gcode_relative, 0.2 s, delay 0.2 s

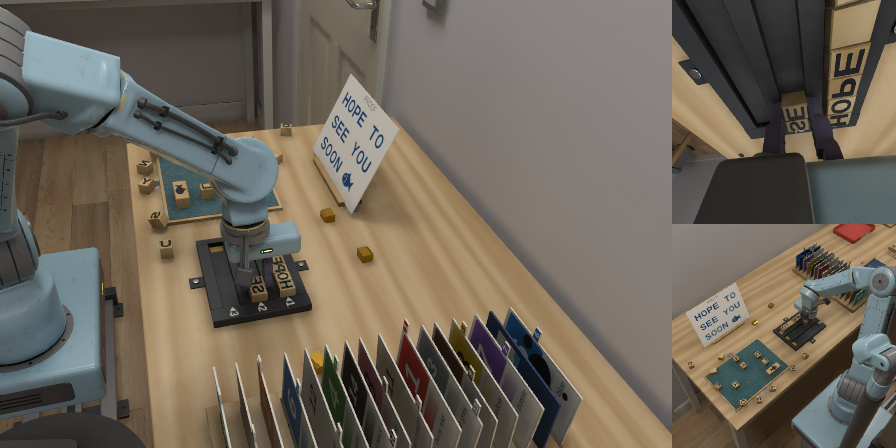R 419 -126 20, 1 -1 -100, 100 1 1, 23. Camera 302 -829 632, 27 77 -58, 95 -30 5

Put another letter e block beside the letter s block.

G91 G1 X0.0 Y-0.1 Z0.0 A0.0 B0.0 C0.0 S38.0
